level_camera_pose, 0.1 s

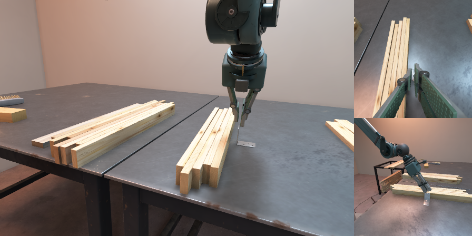R 208 190 716, 16 85 50, 95 0 -30, 8. Camera 290, 1 28 96, 100 -3 0
R552547429516585550595500470008

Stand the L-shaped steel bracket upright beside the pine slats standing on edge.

R552545428516585550595500470009
